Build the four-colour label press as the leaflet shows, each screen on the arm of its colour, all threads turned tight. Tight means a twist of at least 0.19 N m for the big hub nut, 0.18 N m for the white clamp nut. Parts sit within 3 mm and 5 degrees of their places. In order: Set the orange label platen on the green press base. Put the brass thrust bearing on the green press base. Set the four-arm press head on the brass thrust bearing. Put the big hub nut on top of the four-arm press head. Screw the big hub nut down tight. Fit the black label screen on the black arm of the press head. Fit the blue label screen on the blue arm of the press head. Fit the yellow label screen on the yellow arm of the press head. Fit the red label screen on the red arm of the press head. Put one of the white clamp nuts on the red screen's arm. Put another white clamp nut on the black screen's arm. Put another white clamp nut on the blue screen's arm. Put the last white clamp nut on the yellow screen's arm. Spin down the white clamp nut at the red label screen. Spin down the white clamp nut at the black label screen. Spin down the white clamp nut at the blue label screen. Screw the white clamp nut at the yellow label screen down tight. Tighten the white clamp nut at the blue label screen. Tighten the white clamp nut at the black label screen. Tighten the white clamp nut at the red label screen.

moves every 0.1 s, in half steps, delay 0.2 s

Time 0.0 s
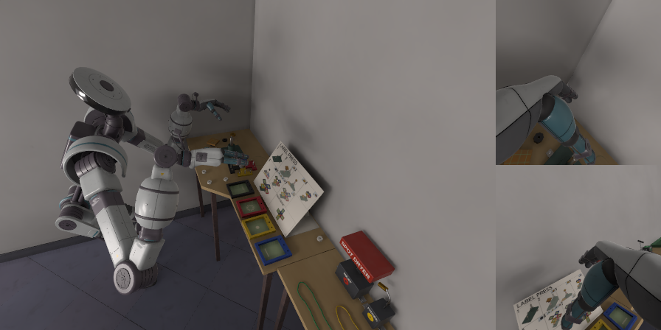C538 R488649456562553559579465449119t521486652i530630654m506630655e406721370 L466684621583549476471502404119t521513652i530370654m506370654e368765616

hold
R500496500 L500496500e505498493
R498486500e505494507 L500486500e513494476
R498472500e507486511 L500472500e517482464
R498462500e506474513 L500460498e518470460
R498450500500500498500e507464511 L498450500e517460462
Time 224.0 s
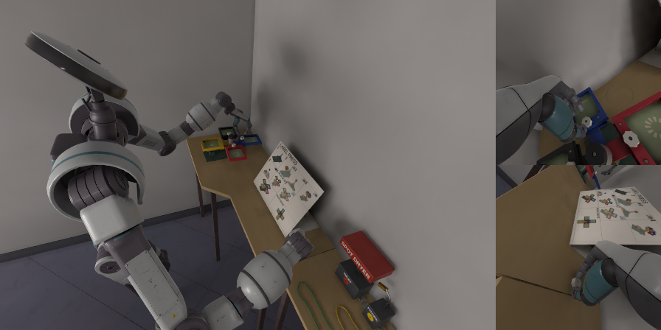C538 R571746415544590502496500600008t521539653i523580655m509555579e465704318 L496711614499600500403499475028t521466653i534417655m509418654e382706561

hold
Rt501499500i500501500
Ri500501500
Rt500495500i499505500m500500501
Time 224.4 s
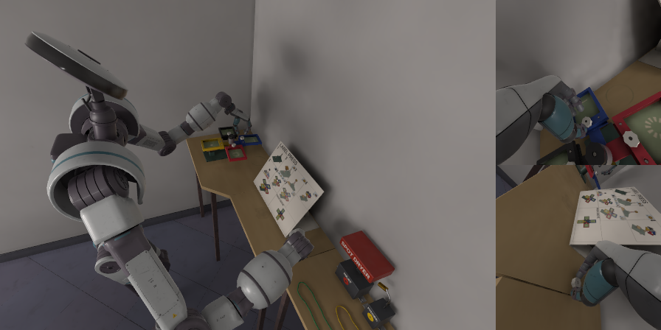C538 R571746415544590502496500600011t521537653i523582655m509555579e465704318 L496711614499600500403499475028t521466653i534417655m509418654e382706561

Rt500493500i499506500m500499507
Rt500493500i500504500m500500507
Ri500501500m500500507
Rm500500507
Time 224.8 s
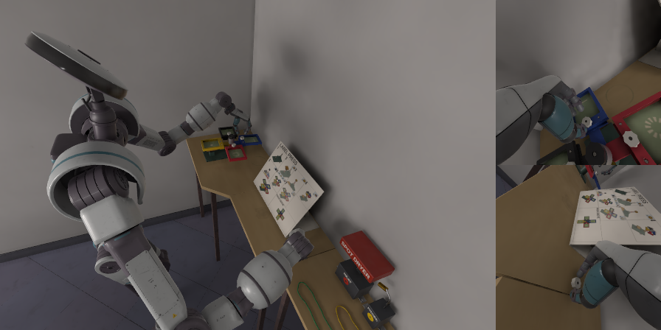C538 R571746415544590502496500600020t522531653i522587655m509555584e465704318 L496711614499600500403499475028t521466653i534417655m509418654e382706561

Rm500499506
R500486500
R500460500m499500502
R500428497501506501500
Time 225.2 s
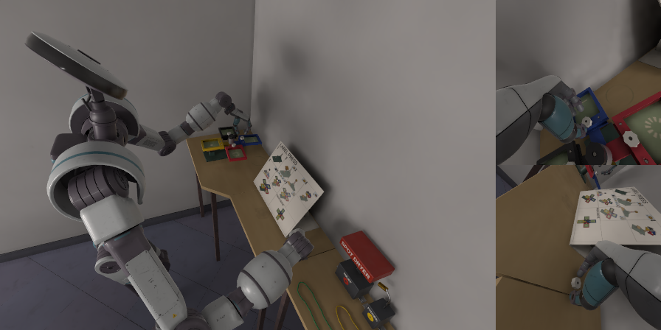C538 R571745415544590502496500600021t522529653i522587655m509554592e465704317 L496711614499600500403499475028t521466653i534417655m509418654e382706561

R498404496506518505500
R495390490509526508500
R492386485509530508500e506482484
R489388474509532508500e502482480
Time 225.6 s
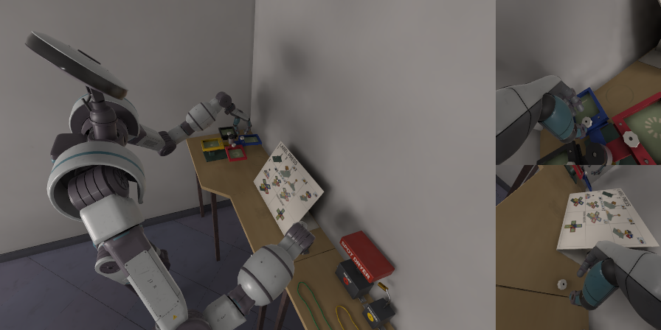C538 R570724414541591500509496600021t522529653i522587655m508554592e467699314 L496711614499600500403499475028t521466653i534417655m509418654e382706561

R482392466512532508500
R478396456512532505500
R470402446512532505500
R465410440512532505500
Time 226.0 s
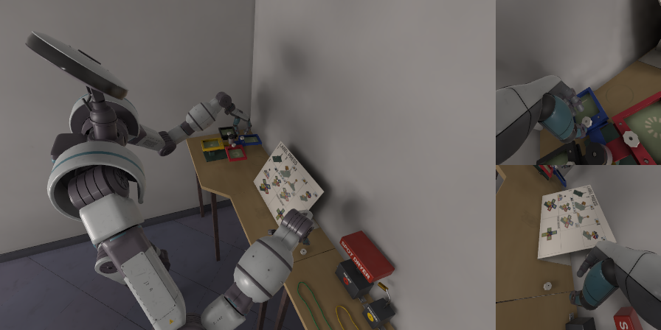C538 R567705407537593498529490595021t522529653i522587655m508554592e467695309 L496711614500600500403499475028t521466653i534417655m509418654e382706561

R462416431512530505500e463476451
R459424426511530502500e455480452
R456430420511532499500e446484449
R453440415510532501500e438492453
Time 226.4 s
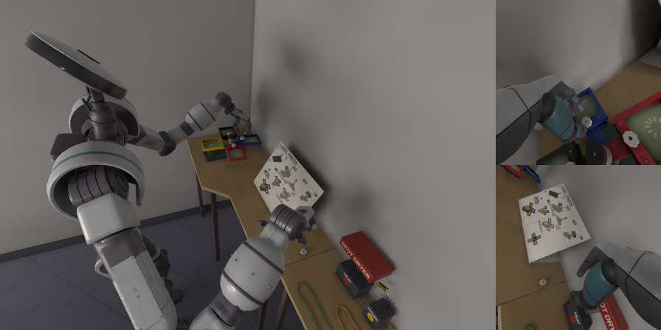C538 R559686393534594499549483585021t522529653i522587655m508554592e459690298 L496711614500600500403500475028t521466653i534417655m509418654e382706561

R450444412510532501500e434500463
R449448409508532500500e430510473
R446460407507532498500e428522482
R445466405505532497500e427530491
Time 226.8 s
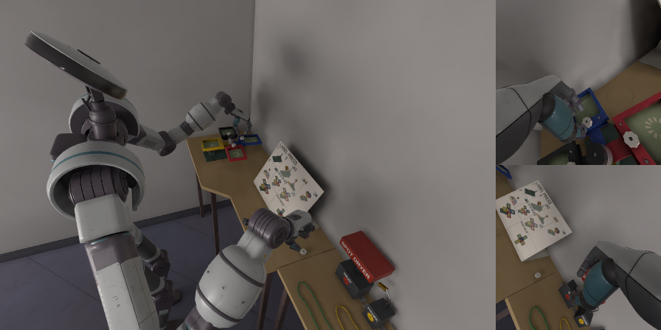C538 R548674373534594499569476568021t522529653i522587655m508554592e446690290 L496711614500600500403500475028t521466653i534417655m509418654e382706561

R445468405504532498500e432532498
R445472403504534498500
R445478403501534499500
R443484401500534500500
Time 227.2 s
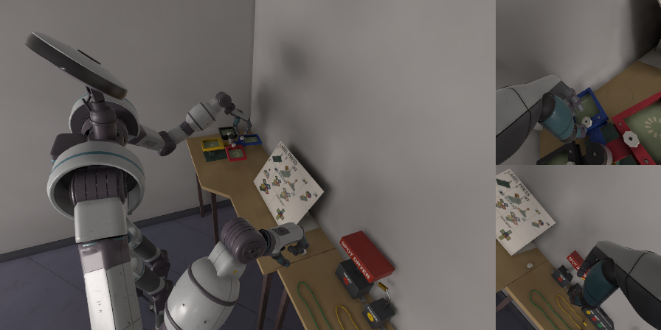C538 R538667355536593496581471552021t522529653i522587655m508554592e431697290 L496711614500600500403500475028t521466653i534417655m509418654e382706561

R445484403500534500500
R451490411500530500500
R459496426499524499500
R473500449499516499500
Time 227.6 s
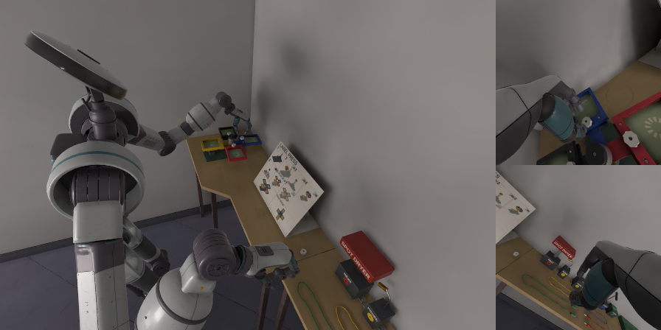C538 R527664336535593490590470532021t522529653i522587655m508554592e419703292 L496711614500600500403500475028t521466653i534417655m509418654e382706561

R489502477499508501500
R500502494499504501500
hold
R500502500
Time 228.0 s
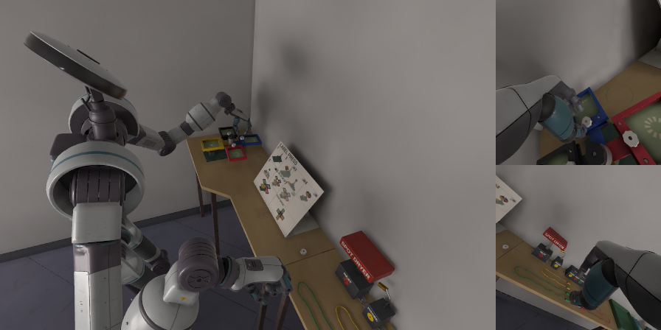C538 R524664329535593487592469525021t522529653i522587655m508554592e415705293 L496711614500600500403500475028t521466653i534417655m509418654e382706561

hold
hold
hold
hold
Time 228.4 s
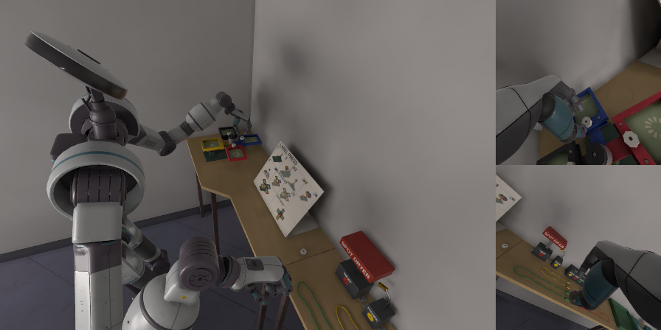C538 R524664329535593486592469525021t522529653i522587655m508554592e415705293 L496711614499600500403499475028t521466653i534417655m509418654e382706561

L491482484500500497500t500504500i500497499m500496500
L482464463500498494500
L485454433501498490500i500497500
L497458407502500489500
L508466392501500487500
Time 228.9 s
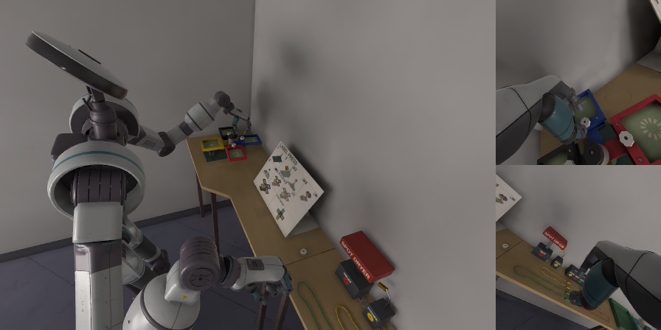C538 R524664329535593486592469525021t522529653i522587655m508554592e415705293 L494707609502600500404502474035t521470653i534415654m509415654e379708559

L516472389502498486500e500542452
L520482387502498486500
L524486385502498486500
L526486387502500486500
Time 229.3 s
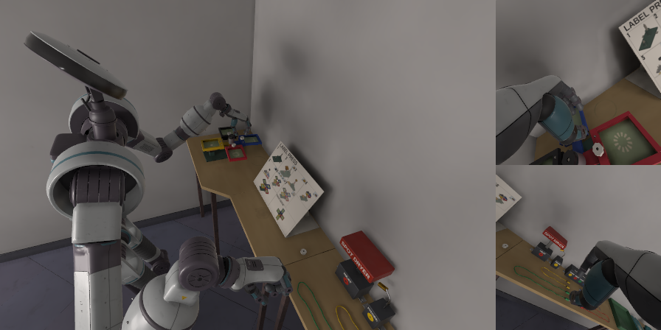C538 R524664329534593486592469525021t522529653i522587655m508554592e415705293 L497700587512599503405513473036t521470653i534414655m509414654e378717550

L527488388501500487500
L529494386501500487500e519534439
L532494386501498487500
L533496388502498489500
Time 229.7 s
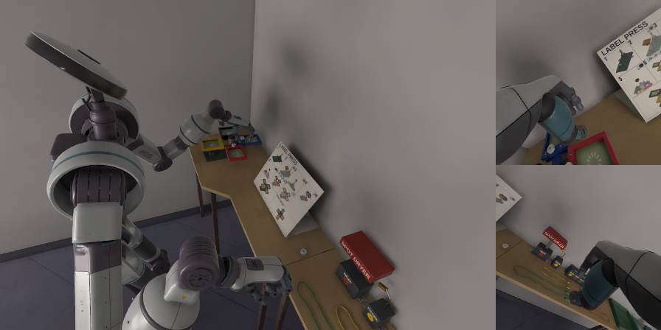C538 R524664329535593486592469525021t522529653i522587655m508554592e415705293 L503697564522597504406522473036t521470653i534414655m509414654e381724539

L535496389502500491500
L535500389501500493500
L535500389501498493500
L536502387501498493500
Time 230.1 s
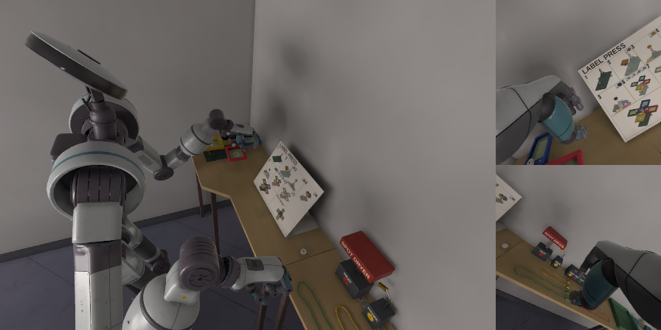C538 R524664329534593486592469525021t522529653i522587655m508554592e415705293 L510696541529596506409529472036t521470653i534414655m509414654e386729527

L537502389
L537502389500500497500e535502472
L539502390500500497500e536494487
L539506393e540486501
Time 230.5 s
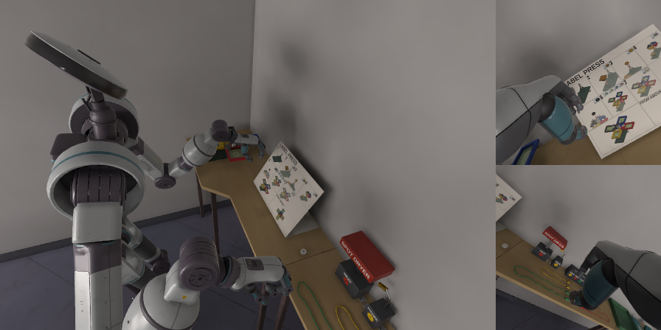C538 R524664329534593486592470525021t522529653i522587655m508554592e415705293 L518697518532594507410533471036t521470653i534414655m509414654e394732516

L540506391499500499500e549480509
L542510393499498501500e556476510
L543512391497498503500e564472506
L545510390496500504500e571466504
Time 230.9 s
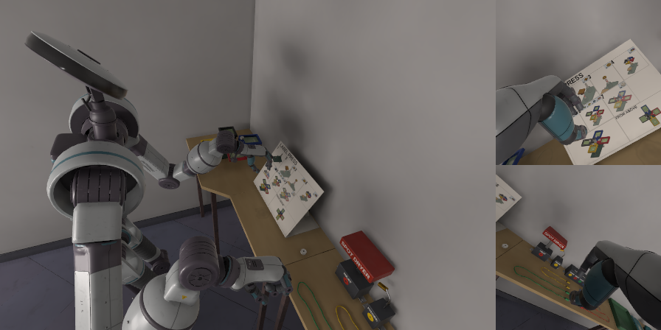C538 R524664329534593486592470525021t522529653i522587655m508554592e415705293 L528698493533594508411533470036t521470653i534414655m509414654e404728517

L543512391496500504500e576456514
L543514394496500504500e582448519
L545516398496500504500e579452501
L546520397493500505500e567474461
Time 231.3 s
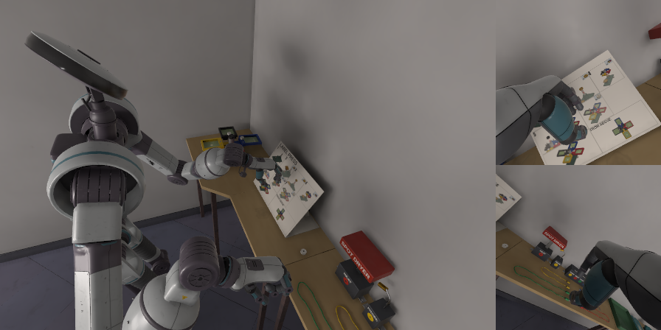C538 R524664329535593486592469525021t522529653i522587655m508554592e415705293 L537701471530595507410530469036t521470653i534414655m509414654e420719519

L548520395492502506500e557488427
L548524395493502507500e548494416
L549524397493500505500e545490417
L549532399493500505500e542486422
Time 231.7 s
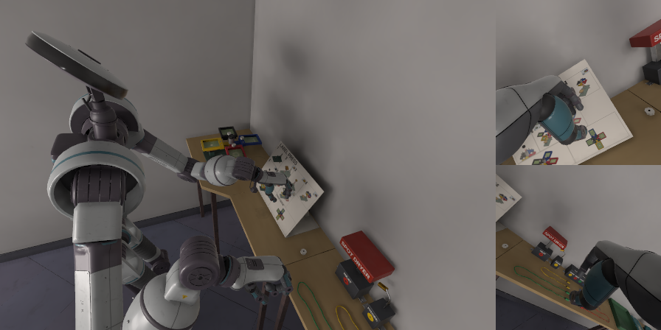C538 R524664329534593486592470525021t522529653i522587655m508554592e415705293 L546705453526597503409525468036t521470653i534414655m509414654e433715507

L551536404493500505500e554468452
L553542408495500503500e567444482
L556548413493500502500e571430496
L556560422493500502500e566430495
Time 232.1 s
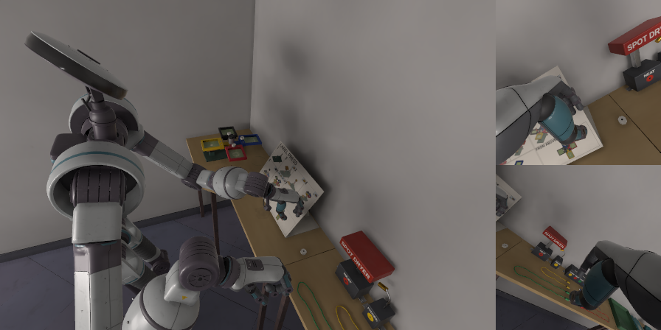C538 R524664329534593486592470525021t522529653i522587655m508554592e415705293 L557712432522598499408520466036t521470653i534414655m509414654e445708496

L554568436493500502500e559434494
L546568458493500502500e547444502
L534558480e535452509
L520536496e522466514
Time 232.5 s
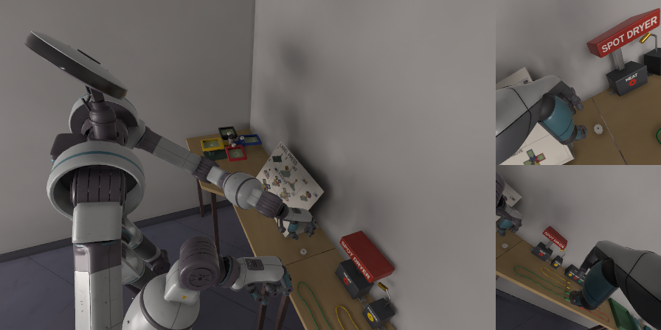C538 R524664329534593486592470525021t522529653i522587655m508554592e415705293 L568725417520598496408517465036t521470653i534414655m509414654e457694495

Le514476515
L500500503e509482516
Le509484514
hold
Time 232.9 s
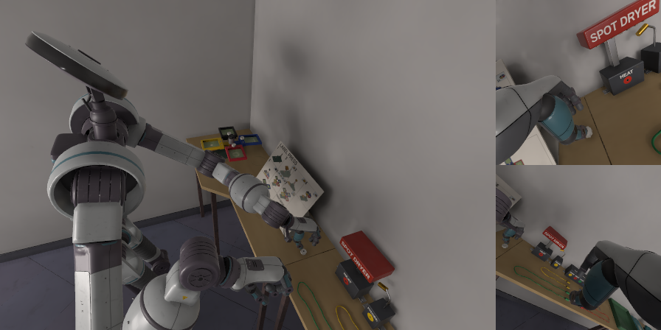C538 R524664329535593486592469525021t522529653i522587655m508554592e415705293 L572731415520598495408517465036t521470653i534414655m509414654e461688497

hold
hold
L500500500
L500504500500500503500e503492500
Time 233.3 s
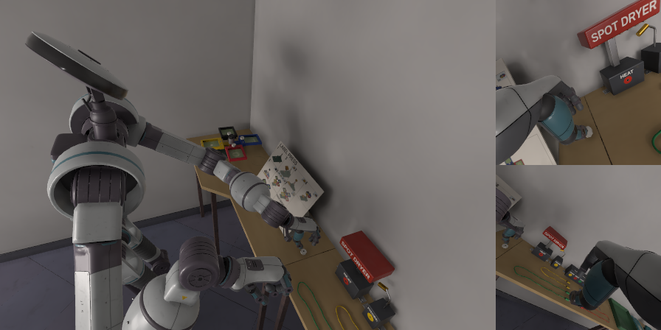C538 R524664329535593486592469525021t522529653i522587655m508554592e415705293 L572731415520598494408517465036t521470653i534414655m509414654e462687498

L500524497504500514500e519470490
L501546499509500526500e536446478
L501560499509500529500e535448472
L503556500507500522500e527460473
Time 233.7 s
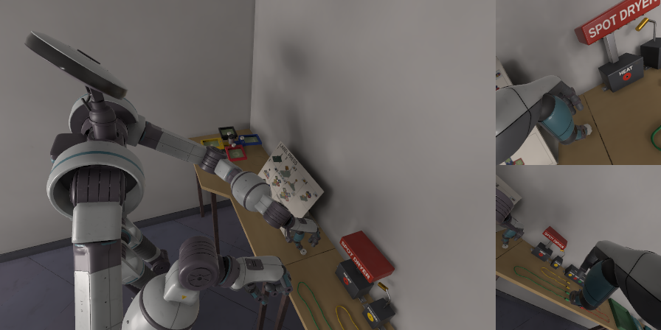C538 R523664329535593486592469525021t522529653i522587655m508554592e415705293 L571736415511599497407509465036t521470653i534414655m509414654e465682496

L500544500502500513500e516476482
L499528501e507486493
L499514501e501494499
L500506500500500500500e501500499
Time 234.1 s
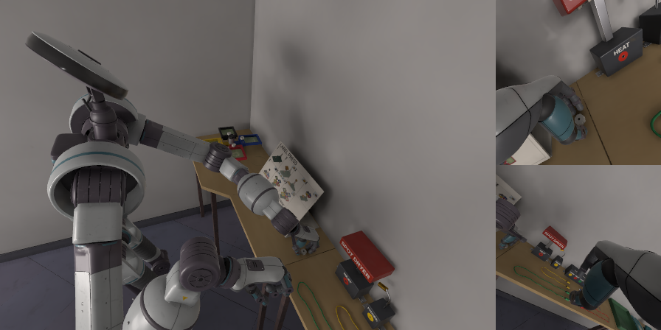C538 R524664329535593486592469525021t522529653i522587655m508554592e415705293 L571745415500600500406500465036t521470653i534414655m509414654e469676492

L500502500
hold
hold
hold
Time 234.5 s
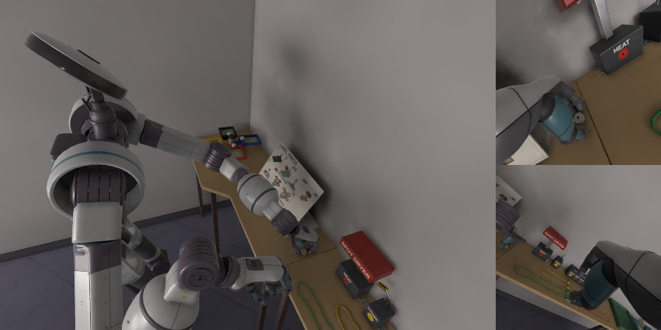C538 R524664329535593486592469525021t522529653i522587655m508554592e415705293 L571746415500600500406500465036t521470653i534414655m509414654e469676492

Lt500498500i500502500m500501500
Lt500495500i500505500m500505500
Lt500491500i500509500m500508500
Lt500490500i500505500m500506500
Lt500496500i500506500m500505500
Lt500496500i500504500m500504500
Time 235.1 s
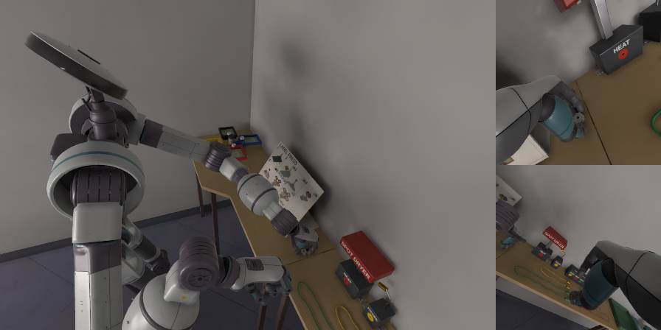C538 R524664329535593486592469525021t522529653i522587655m508554592e415705293 L571746415500600500406500465022t521463653i534421655m509421654e469676492

Lt501495498i500503499m500502499
Lt502484495i499507497m500506497
Lt502476492i498510496m499509496
L501496501t502479493
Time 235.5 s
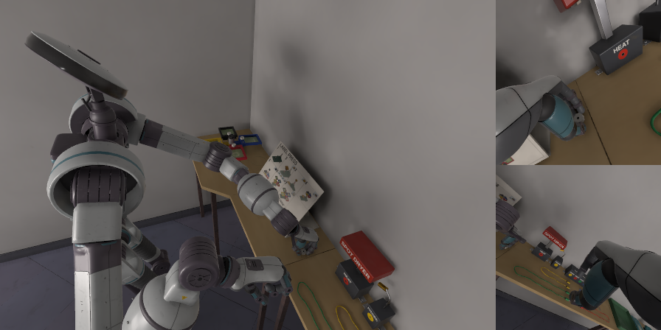C538 R524664329535593486592469525021t522529653i522587655m508554592e415705293 L571746415500600500406500465017t522461653i534423654m509423654e469676492

L500490500t501479493i498511497m500510496
L500480500
L500472500
L501468501t501480494
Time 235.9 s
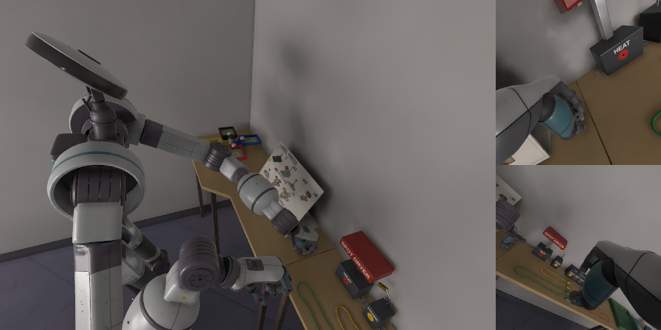C538 R524664329535593486592469525021t522529653i522587655m508554592e415705293 L571744415500600500406500465015t522459652i534424654m509423654e469675493

L500470500t501481494i498510497
L499482499t501482494i498509497m499509496
L501492499t500483495
Lt500484495i499508497m500508497
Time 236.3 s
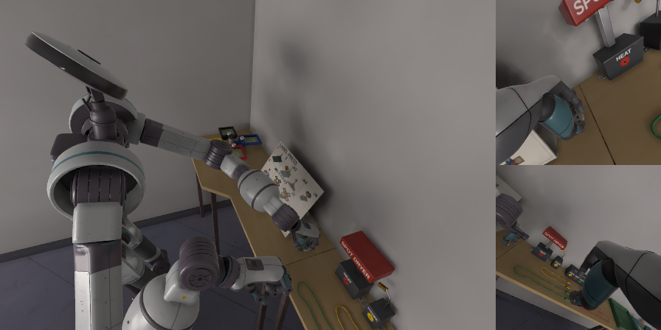C538 R524664329535593486592469525021t522529653i522587655m508554592e415705293 L571738415500600500406500465015t522459652i534424654m509423654e470673494

L500500500t500485495
hold
hold
hold
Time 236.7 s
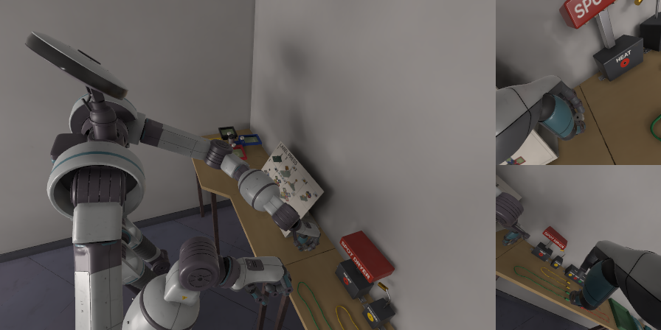C538 R524664329535593486592469525021t522529653i522587655m508554592e415705293 L571738415500600500406500465016t522460653i534424654m509423654e470673494

L487476502500492497500e503490508
L474450509501484496500e504484520
L456430525501476493500e499486540
L443430546502470491500e495488554
L436434563501466490500e498468571
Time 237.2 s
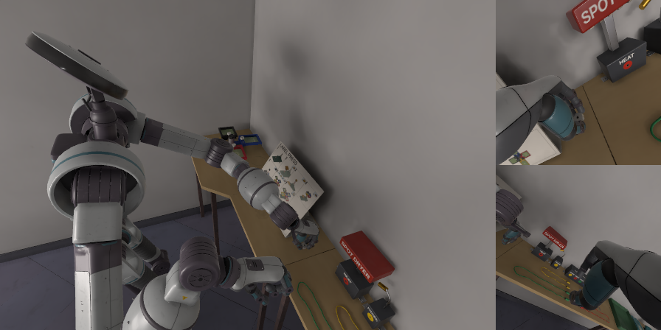C538 R524664329535593486592469525021t522529653i522587655m508554592e415705293 L568732416502600500409502458016t522460652i534424654m509423654e470671498

L434440575501466487500e494466575
L433452582501468487500e485484575
L433460585499468489500e476504569
L434464589499466489500e471510568
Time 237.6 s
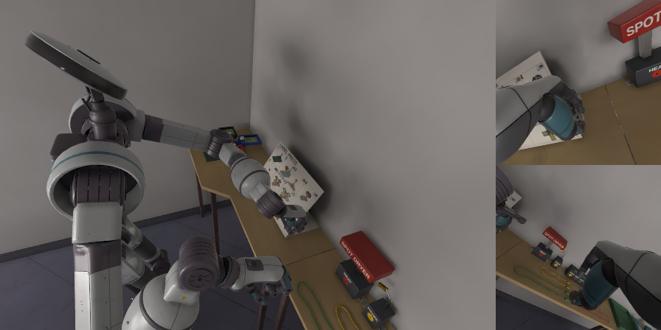C538 R524664329535593486592469525021t522529653i522587655m508554592e415705293 L553718431513599502423511437016t522460652i534424654m509423654e468667514

L435468592499466489500e467512567
L436474593499466489500e463514566
L437474594497466489500e464502567
L439478593497468489500e480450576
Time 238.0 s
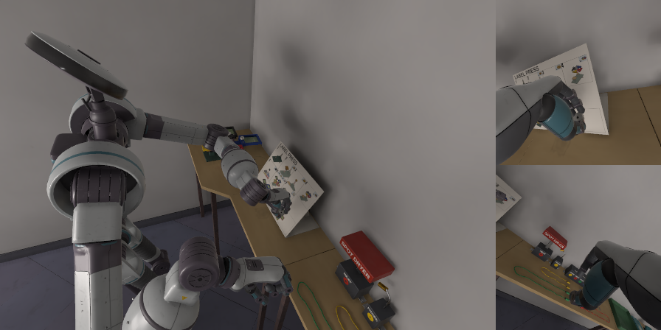C538 R524664329535593486592469525021t522529653i522587655m508554592e415705293 L541712447521598503439516423016t522460652i534424654m509423654e461670528

L440480591497470489500e493398583
L442480595495468490500e493380580
L440484597493468493500e482398575
L439486598491468495500e470418573
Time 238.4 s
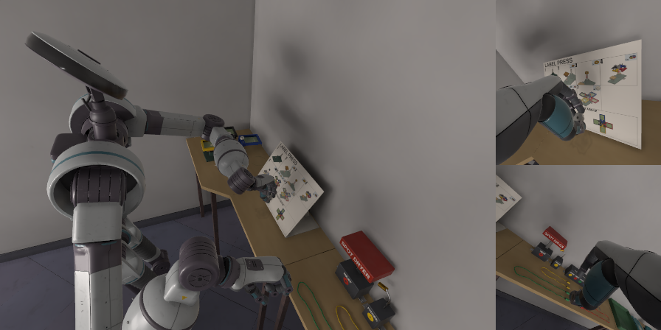C538 R524664329535593486592469525021t522529653i522587655m508554592e415705293 L528707465529596506458518411016t522460652i534424654m509423654e457654544

L441486600491468495500e462434570
L441486603491466495500e452448569
L442490601491468498500e443462570
L444490602490468499500e433474569
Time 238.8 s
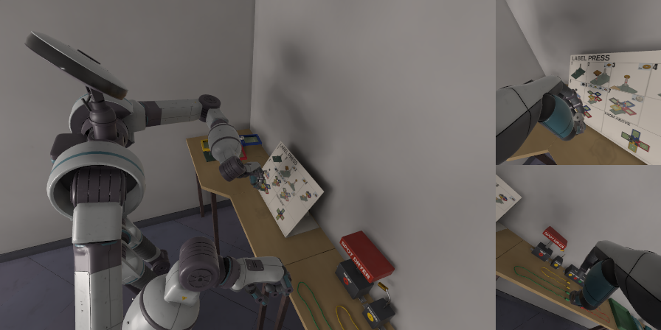C538 R524664329535593486592469525021t522529653i522587655m508554592e415705293 L516704485533594506480513403016t522460652i534424654m509423654e448641559

L444492602490468499500e425484570
L444492602489468501500e419492567
L445494601490468502500e414496563
L446496602490468505500e413498559
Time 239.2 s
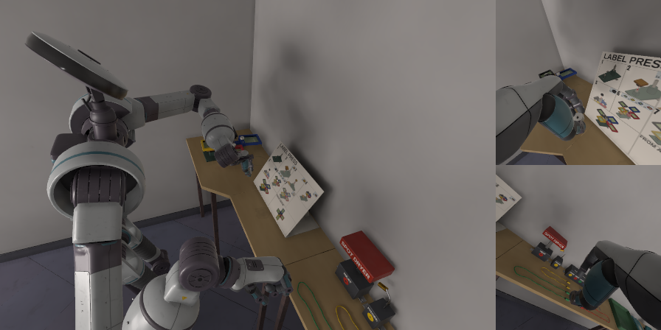C538 R524664329535593487592469525021t522529653i522587655m508554592e415705293 L504702505534594507503506400016t522460652i534424654m509423654e433637574

L446496602490468505500e408494555
L448500601489468506500e408496552
L449498602489468506500e409492545
L451502603491468508500e412492539
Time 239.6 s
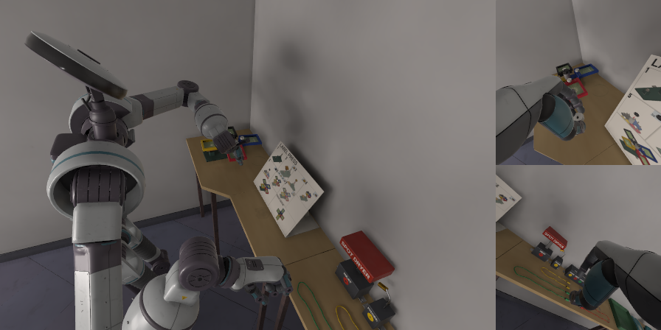C538 R524664329535593486592469525021t522529653i522587655m508554592e415705293 L492702526531595506525499403016t522460652i534424654m509423654e414636585

L451502603491468510500e414490533
L452502602491468510500e418488529
L452504602491468510500e422490524
L454508603492468512500e429492520
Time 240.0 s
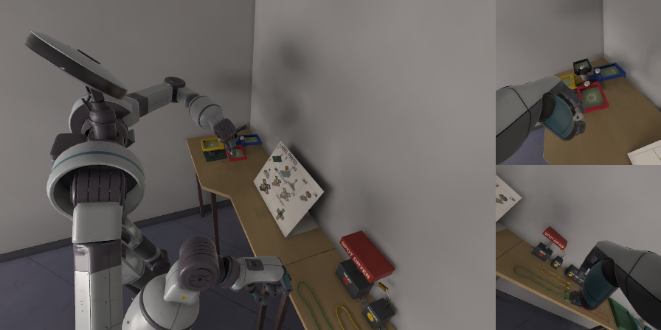C538 R524664329535593486592469525021t522529653i522587655m508554592e415705293 L482702547524597505546493412016t522460652i534424654m509423654e395634592

L455508605494468513500e437492516
L458510604494468513500e444492512
L459514603494468513500e452496508
L462516603494468513500e459496507
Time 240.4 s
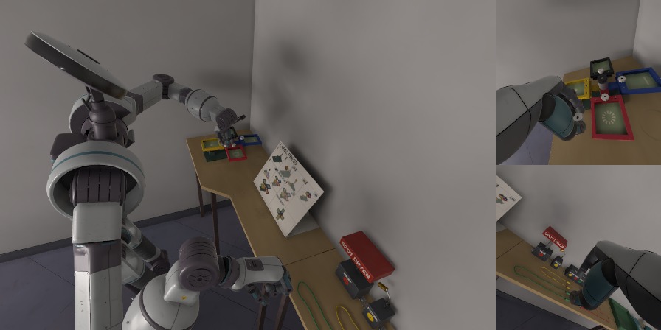C538 R524664329535593486592469525021t522529653i522587655m508554592e415705293 L471704568515599503566492425016t522460652i534424654m509423654e381633595

L464524604495468514500e472502504
L471528605498468511500e482504502
L478534600499470510500e494508500
L493542577499474507500e514512496
